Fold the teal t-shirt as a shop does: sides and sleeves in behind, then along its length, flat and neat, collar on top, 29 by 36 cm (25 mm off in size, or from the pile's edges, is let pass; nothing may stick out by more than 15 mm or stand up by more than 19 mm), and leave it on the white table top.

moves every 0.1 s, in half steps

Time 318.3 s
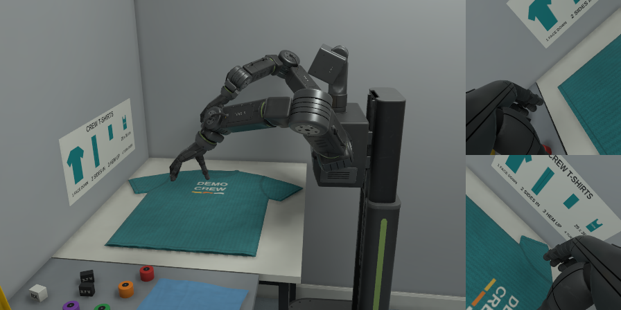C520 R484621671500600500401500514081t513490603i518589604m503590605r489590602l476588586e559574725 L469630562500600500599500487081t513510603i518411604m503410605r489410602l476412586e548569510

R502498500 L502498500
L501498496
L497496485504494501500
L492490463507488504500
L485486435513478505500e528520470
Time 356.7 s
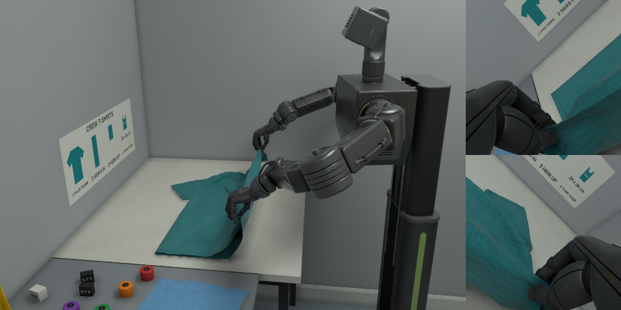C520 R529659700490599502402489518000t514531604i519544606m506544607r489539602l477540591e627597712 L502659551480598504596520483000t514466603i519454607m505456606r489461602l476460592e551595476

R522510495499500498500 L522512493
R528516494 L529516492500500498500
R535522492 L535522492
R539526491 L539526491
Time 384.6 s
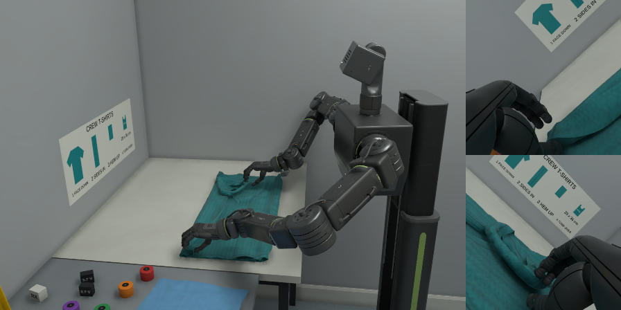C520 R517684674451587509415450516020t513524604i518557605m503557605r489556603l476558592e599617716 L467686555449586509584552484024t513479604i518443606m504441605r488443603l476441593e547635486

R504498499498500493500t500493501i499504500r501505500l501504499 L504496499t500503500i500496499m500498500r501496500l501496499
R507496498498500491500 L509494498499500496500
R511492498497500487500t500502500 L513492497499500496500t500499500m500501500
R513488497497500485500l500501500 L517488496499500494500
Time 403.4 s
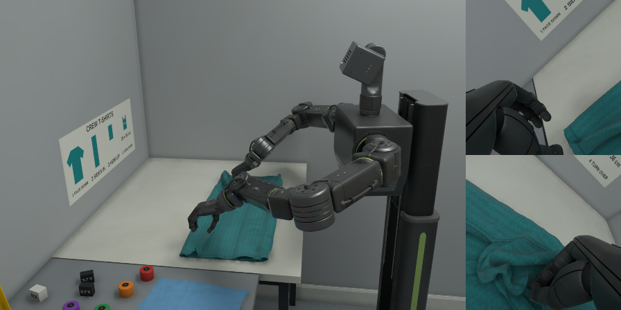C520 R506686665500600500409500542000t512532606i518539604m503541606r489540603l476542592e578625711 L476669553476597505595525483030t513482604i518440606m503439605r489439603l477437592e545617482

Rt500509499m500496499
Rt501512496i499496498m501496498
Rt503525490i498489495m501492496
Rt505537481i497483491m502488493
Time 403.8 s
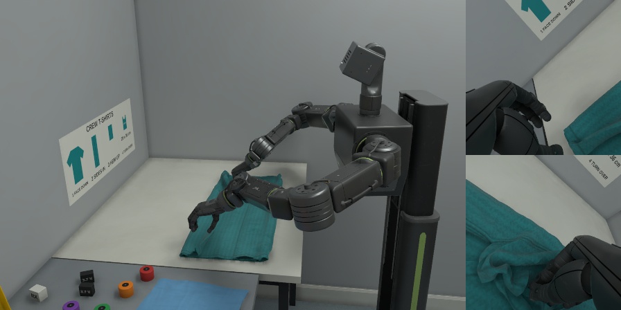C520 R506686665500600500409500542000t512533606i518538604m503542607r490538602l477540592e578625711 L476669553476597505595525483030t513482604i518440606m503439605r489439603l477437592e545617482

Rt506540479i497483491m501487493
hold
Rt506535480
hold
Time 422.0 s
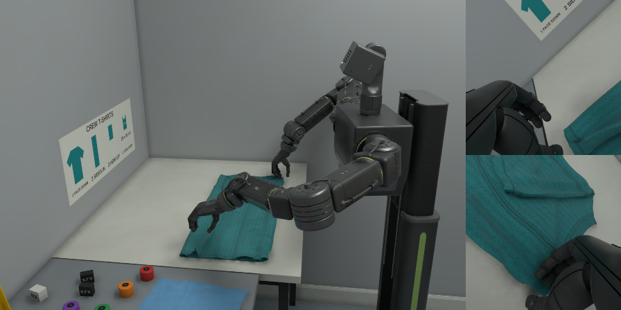C520 R554687694529596495406530518021t513523604i517556605m503556605r489556602l477558592e624598712 L476669553476597505595525483030t513482604i518440606m503439605r489439603l477437592e545617482

R515506497
R513504497
R511502498
hold
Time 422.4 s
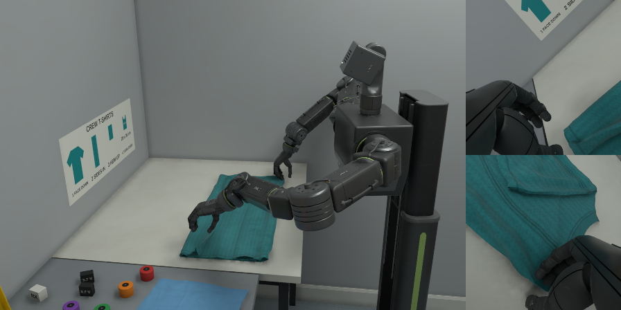C520 R556688694529596495406530518021t513523604i517556605m503556605r489556602l477558592e625598712 L476669553476597505595525483030t513482604i518440606m503439605r489439603l477437592e545617482

hold
R504492499
R502482499
R501466496
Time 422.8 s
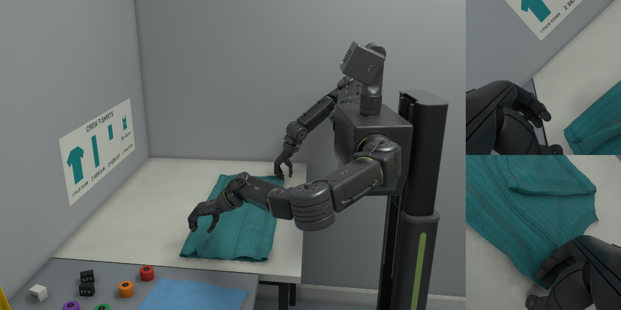C520 R556687694529596495406530518021t513523604i517556605m503556605r489556602l477558592e626597712 L476669553476597505595525483030t513482604i518440606m503439605r489439603l477437592e545617482

R496452493
R486440488e512494495
R476436480e504502499
R466440471
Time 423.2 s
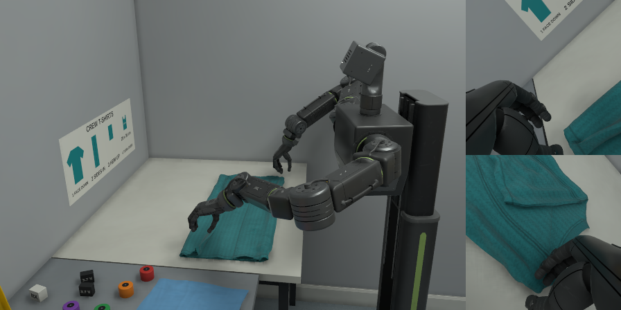C520 R554679693529596495406529518021t513523604i517556605m503556605r489556602l477558592e628596711 L476669553476597505595525483030t513482604i518440606m503439605r489439603l477437592e545617482

R459450463
R461464466
R468476472
R480486481
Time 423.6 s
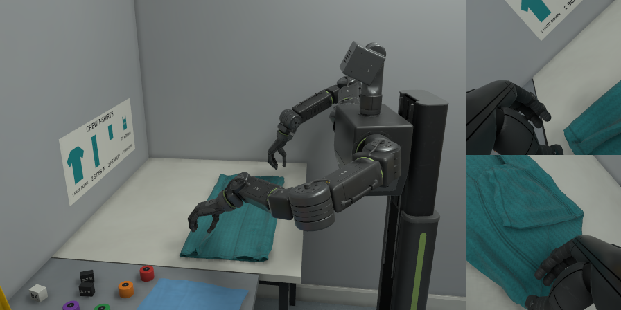C520 R548672687529595495406530518021t513523604i517556605m503556605r489556602l477558592e624598713 L476669553476597505595525483030t513482604i518440606m503439605r489439603l477437592e545617482

hold
hold
hold
hold
R490496489500496502500t500498500i500502500m500502500r500502500l500502500 L500500500500504500500t500498500i500503500m500503500r500503500l500503500
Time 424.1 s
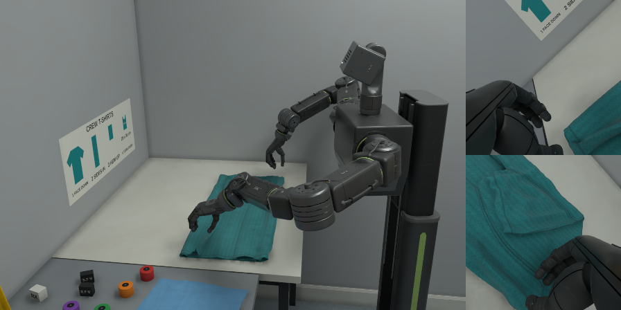C520 R547671686529596495406530518021t513523604i517556605m503556605r489556602l477558592e622599713 L476669553476597505595525483030t513482604i518440606m503439605r489439603l477437592e545617482

R478492478499492504500 L498500500500508500500t500496500m500501500
R462486460501486504500 L494500499499512498500t501485497i499509498m500504499
R447480446501482506500 L492498498499516496500t500499500i500502499m500501500
R433476428500476508500 L490498500497522495500i500499500
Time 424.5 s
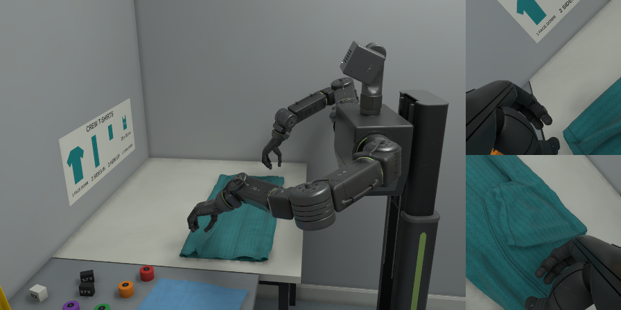C520 R542670681528596497405528512024t513521604i518558605m503558605r489558602l477560592e617602715 L475669553477597505594524477016t513473603i517446604m503443605r489442603l477440592e546617482

R424474416500472510500 L488498499497526495500
R420474405499468512500 L485498501497528495500t500503501
R423476399499468512500 L485500501498528493500
R430478397499468512500 L485500501498528493500
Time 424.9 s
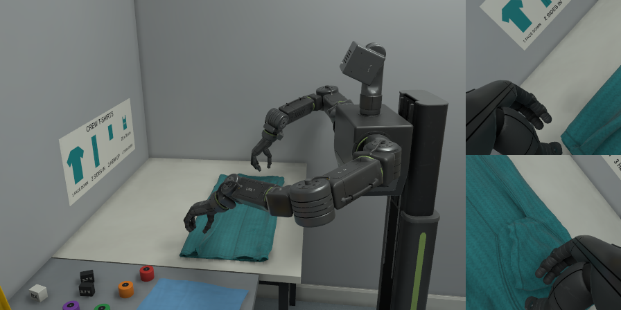C520 R529666667523597500403523496024t513521604i518558605m503558605r489558602l477560592e600610716 L473669554481598507591520463024t513479605i518443605m503442605r489442603l477440592e545614482

R439482393499468512500 L485498501498528493500
R451486389499466512500 L487500501498528493500
R462490386499466512500e394540472 L487498501499530494500e488474514
R472494384498466510500 L487500501497530495500
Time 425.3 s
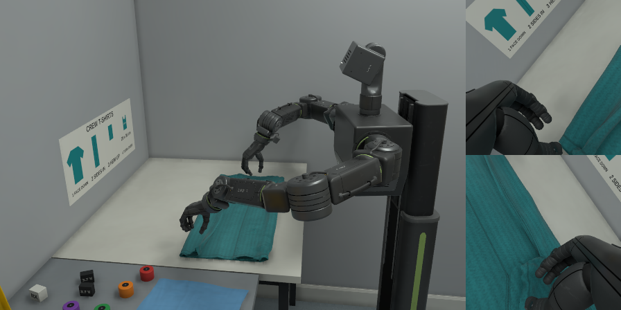C520 R520664650516599504404517478024t513521604i518558605m503558605r489558602l477560592e582618713 L471670554487599508585515449024t513479605i518443605m503442605r489442603l477440592e544611483

R479496382496464509500 L485498501497532497500
R484500379494462509500 L484500500497532497500
R487502375494460509500e405522450 L483500502497532497500
R489504374494460509500e404514444 L483500502497532497500
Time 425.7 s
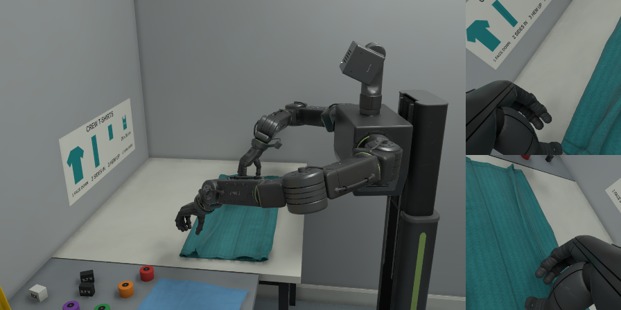C520 R517664631511599504410512459024t513521604i518558605m503558605r489558602l477560592e567624706 L468670554490599508575513435024t513479605i518443605m503442605r489442603l477440592e542609486

R492506372494460509500 L485500503495534497500
R492506372494462509500 L487502503495534497500
R492508371494462509500 L487502503497534497500
R494508373494462509500 L489502503497534497500
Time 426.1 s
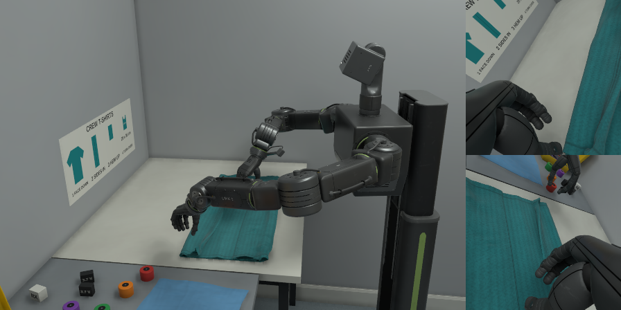C520 R516665610506600503420506440025t513521604i518558605m503558605r489558602l477560592e552627695 L465670554494600507562509422024t513479605i518443605m503442605r489442603l477440592e539612489

R495510373494460509500 L489502503497534497500
R495510375494460507500 L491502504497534497500
R497512376494460507500 L493504502497534497500
R500514379497460505500e444516408 L495508503494534499500
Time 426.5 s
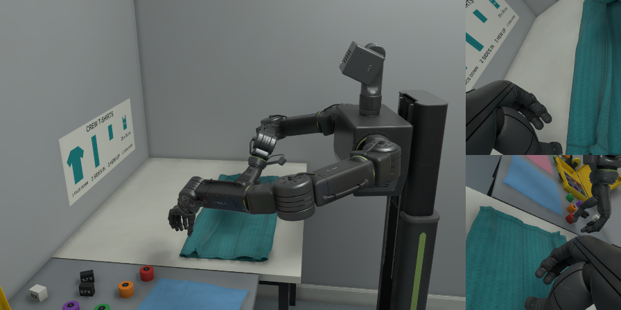C520 R515667590502600501435502424025t513521604i518558605m503558605r489558602l477560592e541631681 L464671555497600506546506412024t513479605i518443605m503442605r489442603l477440592e536617493

R504518380497460503500e449512405 L495510503496534499500
R508522381498460501500e455512405 L497514503496534499500
R513528380498460501500e462516402 L499518504496534499500
R518534381498460501500 L499522504496534499500
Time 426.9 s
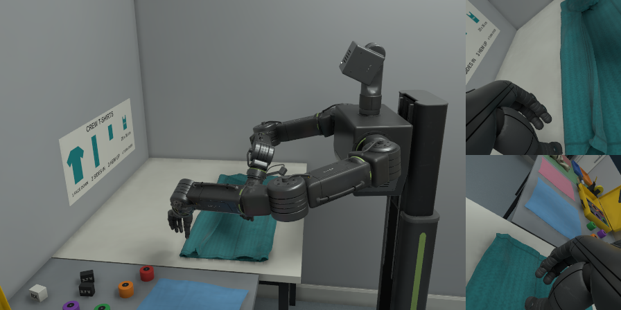C520 R515670573500600501451501413025t513521604i518558605m503558605r489558602l477560592e534633666 L463673555499600504531504405024t513479605i518443605m503442605r489442603l477440592e534620499

R524536382498460501500 L501524506494534499500
R526536393498464501500 L499524506496532501500
R524534407500468500500 L501522504496528501500
R522528427500474500500 L501518502496522499500
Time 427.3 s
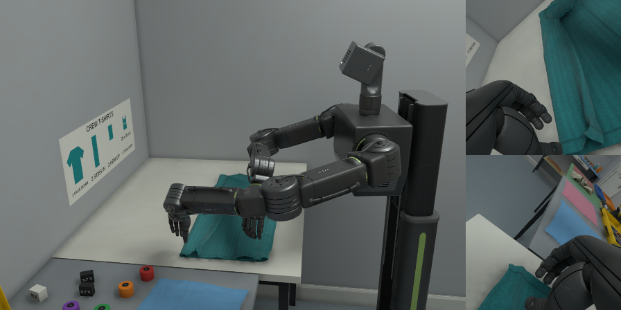C520 R520676553500600500473500404025t513521604i518558605m503558605r489558602l477560592e531636650 L462678555499600502511502401024t513479605i518443605m503442605r489442603l477440592e531623506

R517522445500480500500 L503512503498516500500
R512512466 L503506505498510500500
hold
L503500503
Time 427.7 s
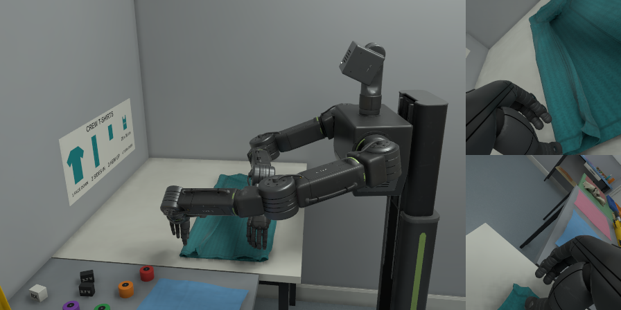C520 R522679546500600501481501402025t513521604i518558605m503558605r489558602l477560592e531637643 L462679555500600501504501400024t513479605i518443605m503442605r489442603l477440592e530624510

hold
hold
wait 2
R501498504 L503498503
hold
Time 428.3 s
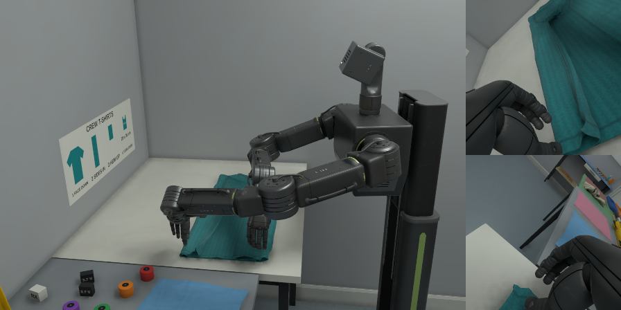C520 R522679545500600501482501402025t513521604i518558605m503558605r489558602l477560592e531637643 L462679556500600500504500400024t513479605i518443605m503442605r489442603l477440592e530624510

L503496503
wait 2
L504498501
hold
R502500500
R501504502 L504502501
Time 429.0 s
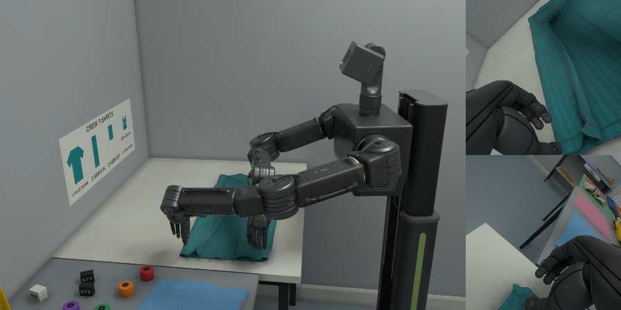C520 R522679546500600501482501402025t513521604i518558605m503558605r489558602l477560592e531637643 L462679556500600500504500400024t513479605i518443605m503442605r489442603l477440592e530624510

R501508502 L503506503
R503514503 L503514503
R503520505 L503520503
R503526505 L503526503
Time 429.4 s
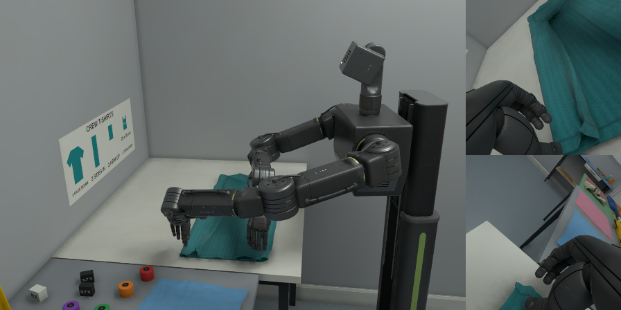C520 R522681546500600501482501402025t513521604i518558605m503558605r489558602l477560592e531638643 L462681556500600500504500400024t513479605i518443605m503442605r489442603l477440592e530625510

R503532505 L503530503
R503534505 L503532503
R503534505 L503534505
R502532507 L503532505
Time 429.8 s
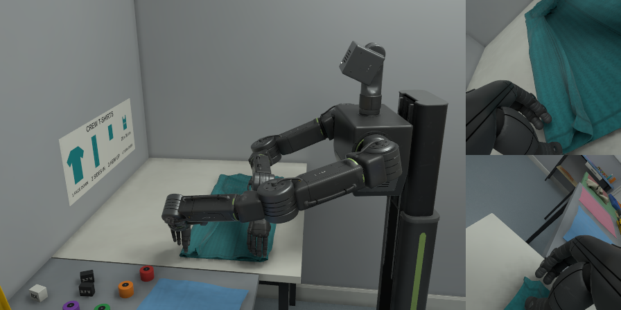C520 R522686546500600501482501402025t513521604i518558605m503558605r489558602l477560592e532641643 L462687556500600500504500400024t513479605i518443605m503442605r489442603l477440592e530628512

R503530505 L503528505
R501522504 L503522503
R501516502 L503516503
R501510502m500500501
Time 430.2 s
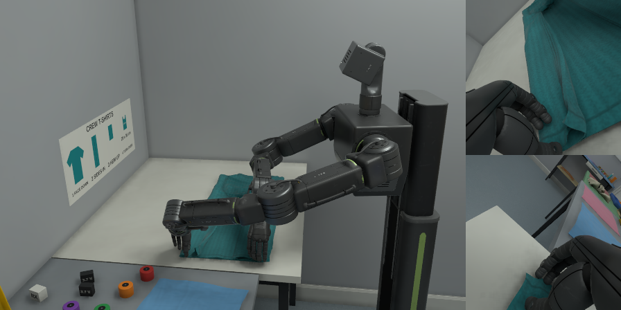C520 R522690547500600500482500402024t513521604i518558605m503558604r489558602l477560592e533643644 L462690557500600501504501400024t513479605i518443605m503442605r489442603l477440592e529630514

Li500499500
R501506504500500500500t500501500i500499500m500502501r500498500l500498500 L502506500
Rt500506499i500497499m500501500r500495500l500495500 Lt500499500
Rt501511498i500494499m500499501 Li500498501
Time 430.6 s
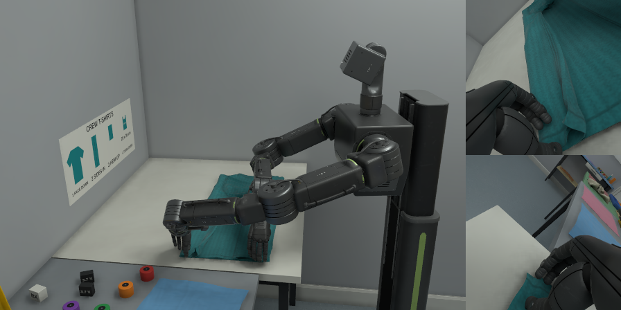C520 R522690547499600500482500402023t513522604i518557605m503558604r489556602l477558592e533644644 L462690557500600501504501400024t513479605i518443605m503443605r489442603l477440592e529630515

R500506502t501513496i500493498m500498500
Rt501510498i500495499
Rt500504500i500498500m500499501r500498500l500498500 Lm500499501
Rt500498501i500501500
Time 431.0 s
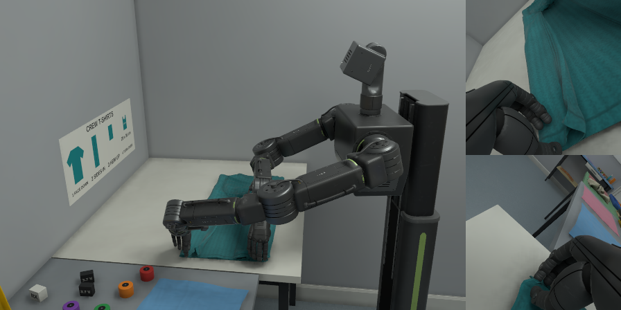C520 R522691547499600500482500402008t514533602i518551604m503556603r489553602l477555592e533644644 L462690557500600501504501400024t513479605i517443605m503442605r489442603l477440592e529630515

Rt500496502i500501501r500498500l500498500 Li500497500
Rr500498500l500498500
Rt499496501i500501501
Rm500500501r500498500l500498500 Lt500498500i500498501m500501501r500502500l500501500
Rt500507498i500495499m500497501 Lt500494500i500503501m500505500r500506500l500505500
Rt502519492i500489496m500494499
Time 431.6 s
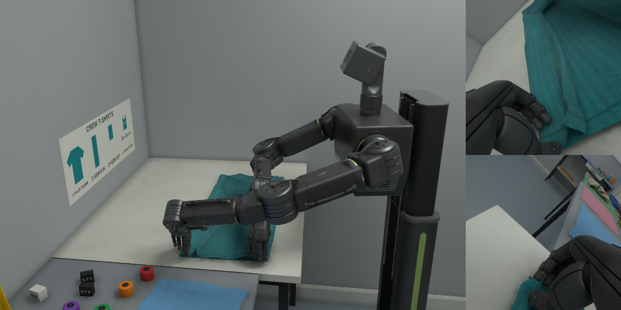C520 R522691547499600500482500402012t513529603i518552605m503555603r489550602l477551592e533644644 L462690557500600501504501400023t513478605i517443605m503443606r489443603l477441592e529630515

Rt504527486i499485493m500492498 Lt500495500i500505500m500506500r500506500l500505500
Ri499487494m500493498r500499500l500499500 Lt500495500i500506500m500505500r500506500l500505500
Rt503520489 Lt500494500i500507500m500505500r500506500l500505500
Ri500487495r500499500 Lt500494500i500507500m500506500r500506499l500505500
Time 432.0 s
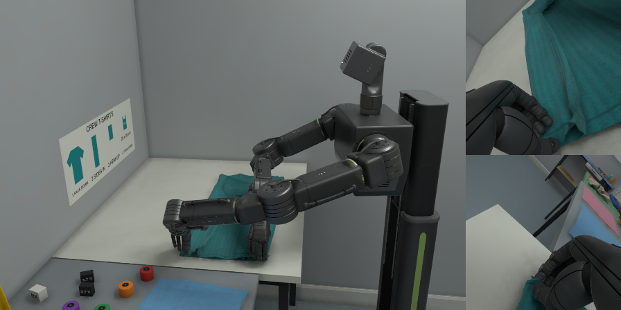C520 R522691547500600500482500402000t513537600i517548603m503550603r489548602l477550592e533644644 L462690557500600501504501400013t512474605i517448606m503449606r489450603l476447592e529630515

Rt504520489i500486495m501494499r500499500l500499500 Lt500493499i500508499m500506499r500506499l500505500
Rr500498500l500498500 Lt500492499i500503499m500506500r500506500l500505500
Rt503521489i499485494 Lt501491499m500506500r500505500l501505500
Rm500494499 Lt501494499i500501499m500506499r500505500l501506500
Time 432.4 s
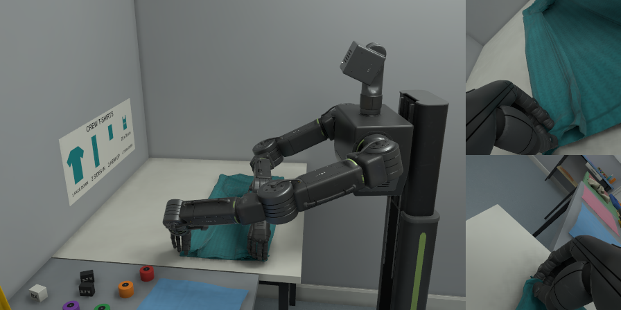C520 R522691547499600500482500402000t513538601i518549604m504549603r489547602l476548592e533644644 L462690557500600501504501400004t512469605i518451606m503455606r489458602l476454592e529630515

Rt503521488i499484493r500499500l501499500 Li500504499m500502499r500502500
Rt504521488m500493498l500499500 Lt502482493i499511497m501506497r500502500l500504500
Rt504522488i500483493r500499500 Lt504470485i499517493m501509495
Rl500499500 Lt505465480i499519491m501511494
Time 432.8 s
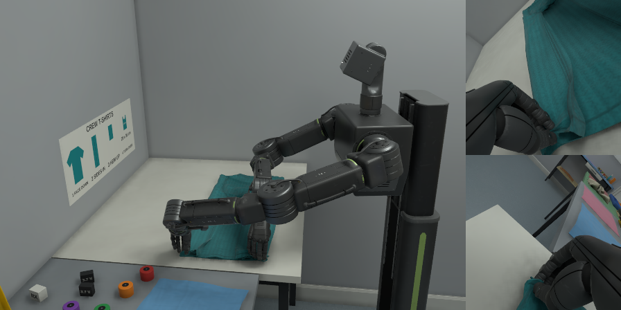C520 R522691547499600500482500402000t512538601i515549605m503549603r489546602l477547592e533644644 L462690557500600501504501400000t512466605i518455605m504455606r489461602l477459592e529630515

Lt505467481
Ri503482493m501493498r500499500
Rt505522487l500499500
hold
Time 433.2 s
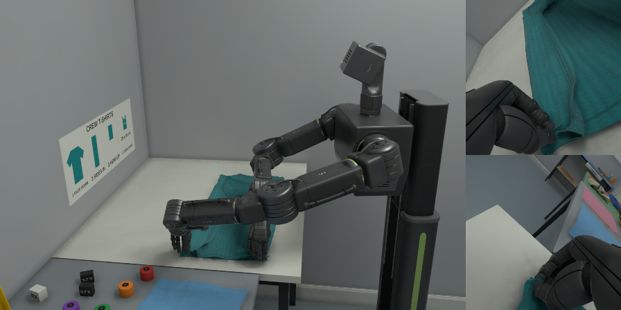C520 R522691547499600500482500402000t513538601i517549605m504548603r489545602l477547592e533644644 L462690557500600501504501400000t512465604i517455605m504455606r489461602l477460592e529630515

Ri500482492m500493498r500499500
Rt503523487
hold
R501500504l500499500 L502502499e497494503
